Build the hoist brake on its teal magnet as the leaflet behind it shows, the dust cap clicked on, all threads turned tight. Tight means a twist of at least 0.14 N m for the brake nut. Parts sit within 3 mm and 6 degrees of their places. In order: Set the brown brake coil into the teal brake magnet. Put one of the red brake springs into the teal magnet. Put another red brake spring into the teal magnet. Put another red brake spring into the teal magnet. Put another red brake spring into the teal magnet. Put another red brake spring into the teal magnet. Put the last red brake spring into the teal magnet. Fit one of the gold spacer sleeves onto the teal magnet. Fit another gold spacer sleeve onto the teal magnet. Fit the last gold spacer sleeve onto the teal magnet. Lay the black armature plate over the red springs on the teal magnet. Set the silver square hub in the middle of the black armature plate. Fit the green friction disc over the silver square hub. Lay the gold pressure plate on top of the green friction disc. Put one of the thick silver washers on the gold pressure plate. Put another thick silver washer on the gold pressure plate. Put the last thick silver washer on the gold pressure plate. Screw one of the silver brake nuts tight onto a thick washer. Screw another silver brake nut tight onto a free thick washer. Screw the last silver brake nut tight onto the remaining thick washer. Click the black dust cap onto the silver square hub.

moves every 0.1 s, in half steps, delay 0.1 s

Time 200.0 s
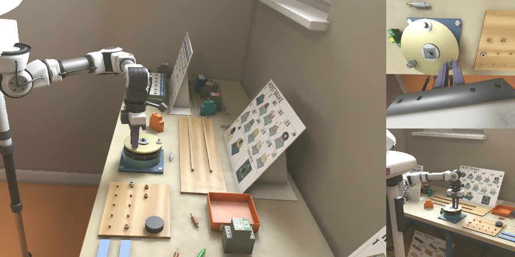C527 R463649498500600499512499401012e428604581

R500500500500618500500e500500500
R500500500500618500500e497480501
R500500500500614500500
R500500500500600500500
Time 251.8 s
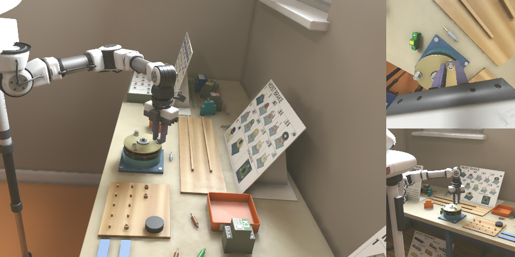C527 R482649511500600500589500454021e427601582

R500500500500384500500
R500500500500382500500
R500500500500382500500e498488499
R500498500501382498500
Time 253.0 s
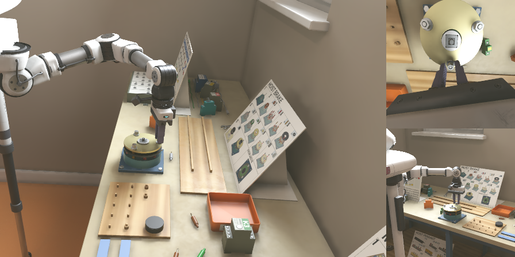C527 R482649511500600500448500585021e425590581

R500500500500382500500
R500500500500384500500e494482498
R500500500500384500500
R500500500500386500488
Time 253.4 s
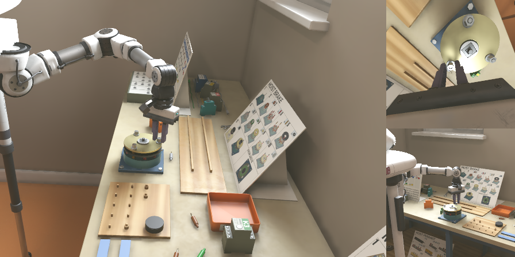C527 R482649511500600500402500519021e424586581

R500498500500400500500
R500500500500426500500
R500500500500484500500
R500500500500540500500
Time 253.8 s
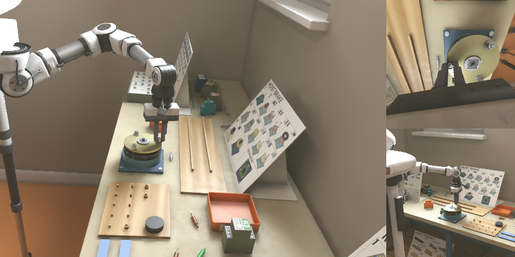C527 R482649511500600499404500471014e423582580

R500500500500584500495
R500500500500606500500
R500500500500616500500e508532506
R500500500500616500500
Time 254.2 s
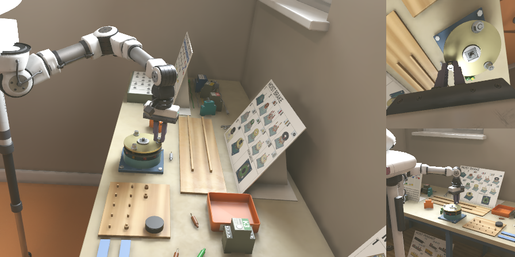C527 R482649511500600500407500538014e424587581

R500500500500616500500
R500500500500618500500
R500500500500618500500
R500500500500618500500
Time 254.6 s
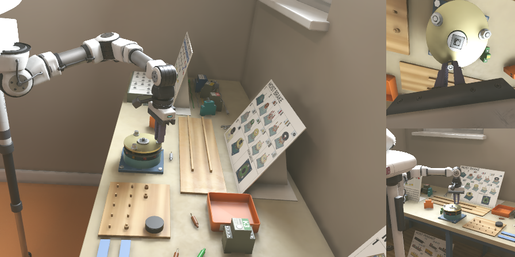C527 R482649511500600500466500594014e425591582

R500500500500618500500
R500500500500618500500
R500500500500618500500
R500500500500618500500
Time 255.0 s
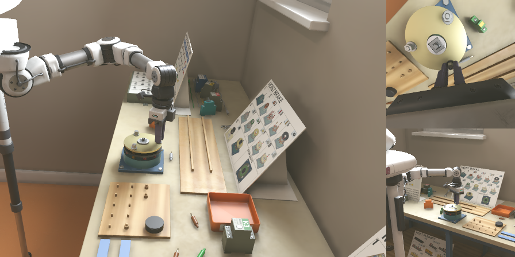C527 R482649511500600500547500589014e426595582

R500500500500616500500
R500500500500616500500
R500500500500618500500e504522500
R500500500500618500500
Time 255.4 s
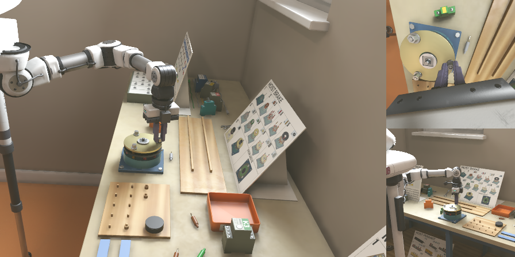C527 R482649511500600500597500525014e426599582

R500500500500618500500
R500500500500618500500
R500500500500618500500
R500500500500618500500
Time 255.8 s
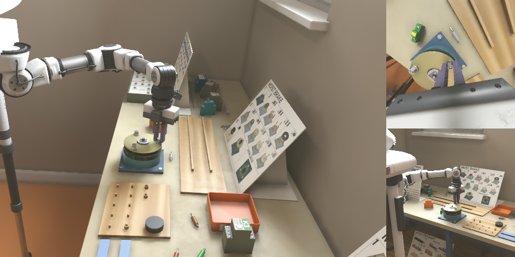C527 R482649511500600500584500445014e426601582

R500500500500618500500
R500500500500616500500
R500500500500616500500
R500500500500618500500
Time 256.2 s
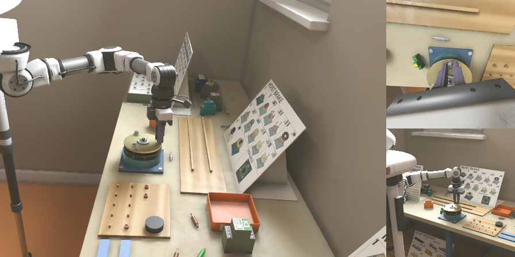C527 R482649511500600500527499404014e427603582

R500500500500618500500
R500500500500614500500
R500500500500600500500
R500500500500578500510
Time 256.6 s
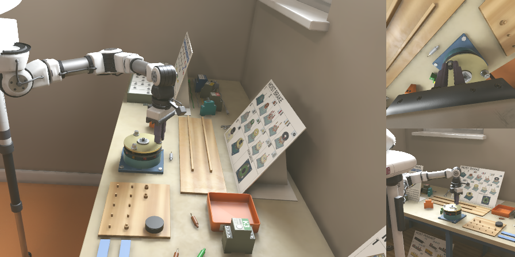C527 R482649511500600499442500419014e427605582

R500500500500544500507
hold
hold
hold
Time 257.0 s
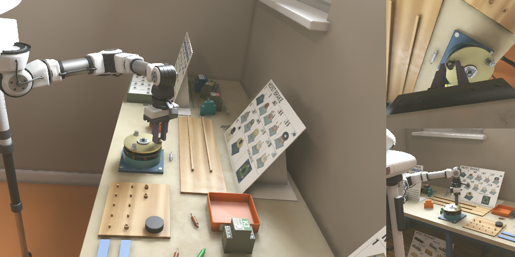C527 R482649511500600499427500432021e427605582

hold
hold
R500500500500472500500e500504500
R500500500500442500500
R500500500500412500500
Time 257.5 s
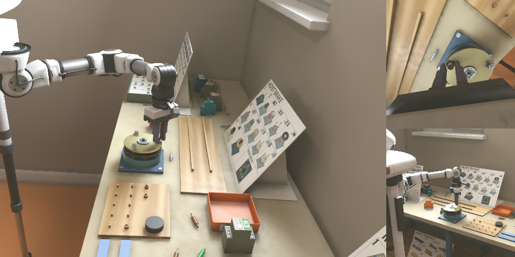C527 R482649511500600499441500419021e427606582

R500500500500394500500
R500500500500386500500
R500500500500384500500e500496500
R500500500500382500500
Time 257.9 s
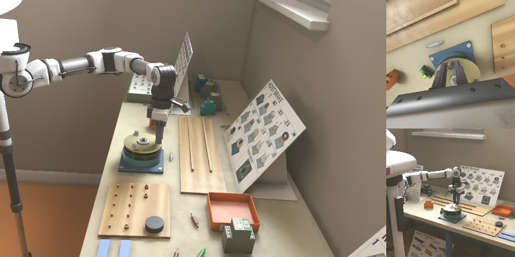C527 R482649512500600500515500401021e427604582

R500500500500382500500
R500500500500382500500
R500500500500382500500
R500500500500382500500
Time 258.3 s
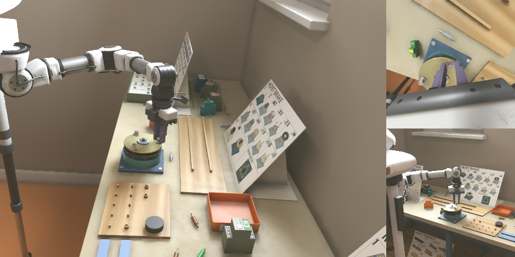C527 R482649511500600500577500436021e427602582

R500500500500382500500
R500500500500382500500
R500500500500382500500e497494503
R500500500500384500500
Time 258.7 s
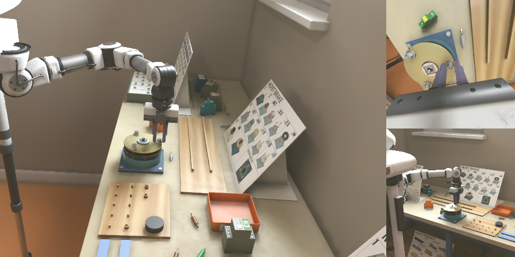C527 R482649511500600500597500525021e426599582

R500500500500384500500
R500500500500382500500
R500500500501382498500
R500500500500382500500
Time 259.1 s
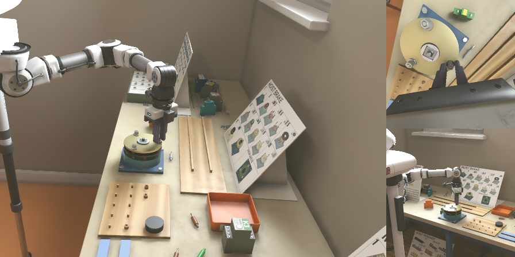C527 R482649511500600500556500583021e426597582

R500500500500382500500
R500500500500382500500
R500500500500384500500e496484500
R500498500501384498500
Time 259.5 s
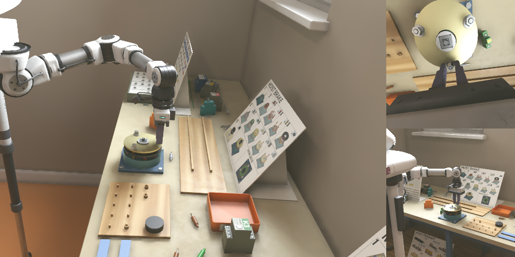C527 R482649511500600500466500594021e425592582

R500500500500382500500
R500500500500382500500
R500500500500382500500e497482497
R500500500500382500500
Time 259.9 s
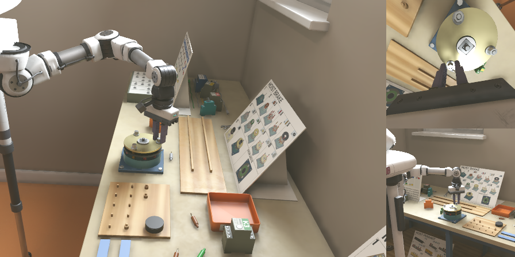C527 R482649512500600500408500538021e424587581

R500500500500386500489
R500500500500402500500
R501500498500428500500
R500500500500482500500
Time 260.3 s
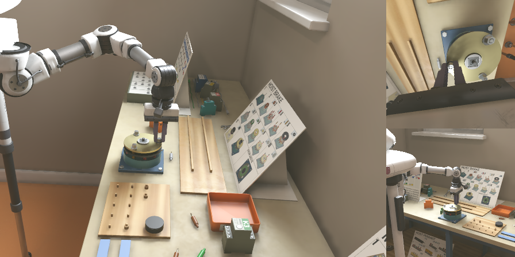C527 R482649511500600500403500476013e423584580

R500500500500538500500
R500500500500584500500
R500500500500606500497
R500500500500616500497
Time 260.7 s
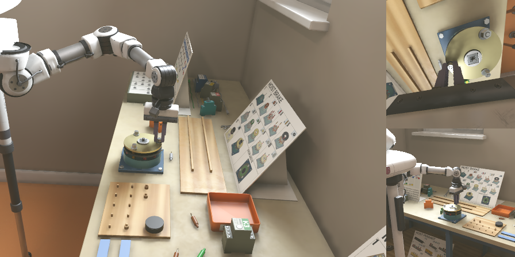C527 R482649511500600500401500517012e424586581

R500500500500618500497e507532505
R500500500500618500497
R500500500500618500497
R500500500500618500497
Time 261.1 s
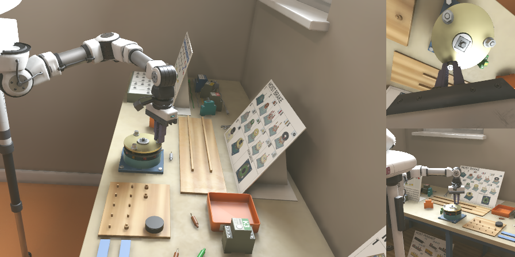C527 R482649511500600500438500579012e425590582

R500500500500618500497
R500500500500616500497
R500500500500616500497
R500500500500618500497
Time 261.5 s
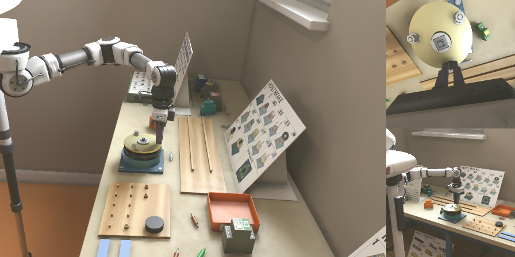C527 R482649511500600500526500597012e425595582

R500500500500618500497
R500500500500618500497
R500500500500618500497
R500500500500618500497
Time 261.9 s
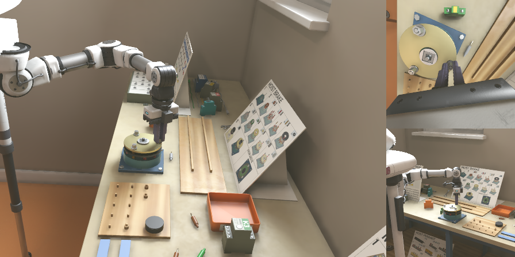C527 R482649511500600500584500554012e426597582

R500500500500618500497
R500500500500618500500e505522498
R500500500500616500500
R500500500500616500500
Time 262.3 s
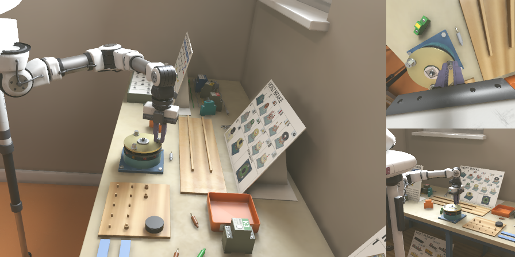C527 R482649511500600500597500474012e426601582

R500500500500618500500
R500500500500618500500
R500500500500618500500
R500500500500618500500
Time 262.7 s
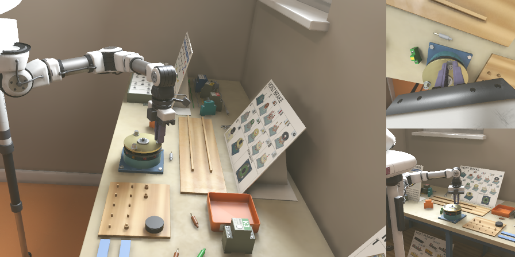C527 R482649511500600500546500411012e427603582

R500500500500618500500
R500500500500618500500
R500500500500614500500
R500500500500598500500
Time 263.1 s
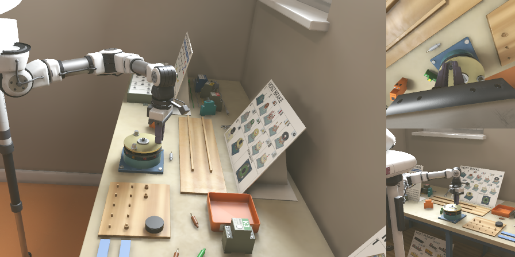C527 R482650511500600500456500410012e427605582

R500500500500578500509
R500500500500544500500
R500500500500516500500
hold
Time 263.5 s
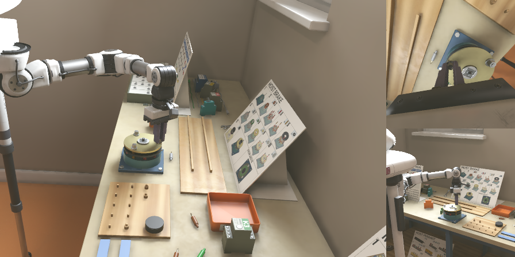C527 R482650511500600500427500432020e427606582

hold
hold
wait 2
R500500500500474500500
R500500500500444500500
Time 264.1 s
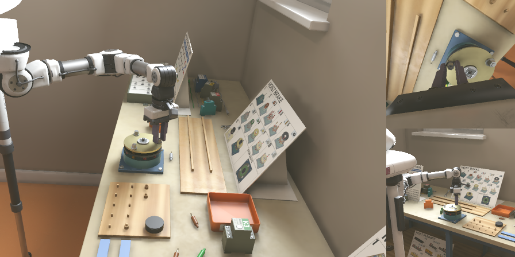C527 R482650511500600500431500427021e427605582

R500500500500416500500e500500500
R500500500500400500500
R500500500500392500500
R500500500500390500500
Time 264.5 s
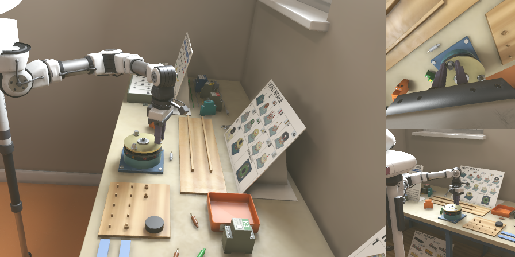C527 R482650511500600500491500400021e427605582

R500500500500388500500
R500500500500388500500
R500500500500390500500
R500500500500390500500e500498500
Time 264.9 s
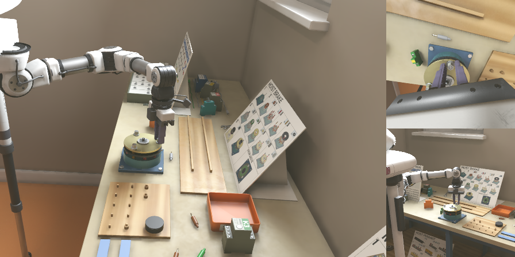C527 R482650511500600500564500423021e427602582

R500500500500388500500
R500500500500388500500
R500500500500388500500
R500500500500390500500
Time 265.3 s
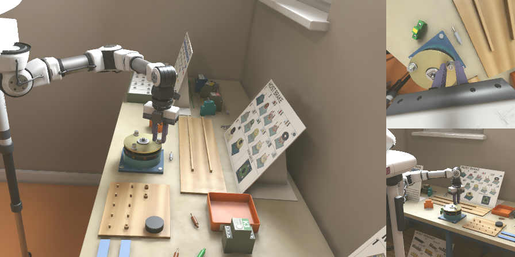C527 R482650511500600500600500492021e426601582

R500500500500390500500
R500500500500388500500
R500500500500388500500
R500500500501390498500
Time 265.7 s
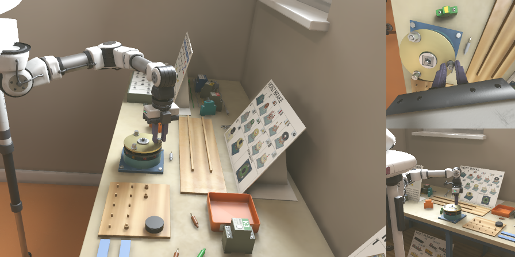C527 R482650511500600500576500565021e426598582

R500500500501390498500
R500500500500388500500e497492501
R500500500498388499500
R500500500500390500500
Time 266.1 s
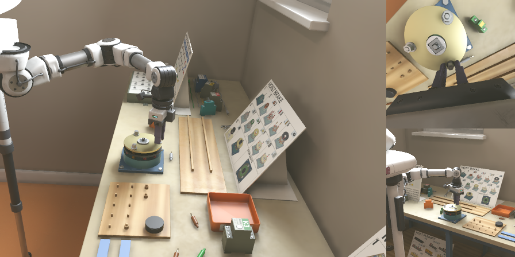C527 R482650512500600500518500598021e426595582

R500500500500390500500
R501500498500388500500
R500500500500388500500
R500498500500392500500
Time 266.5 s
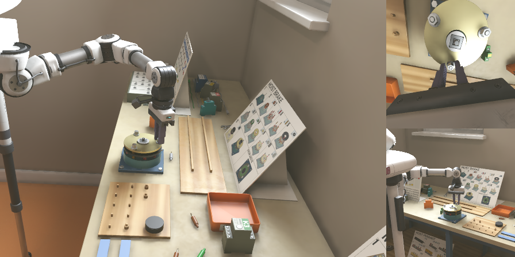C527 R482650511500600500435500576021e425591582

R500500500500406500500
R500500500500426500500
R500500500500458500500
hold
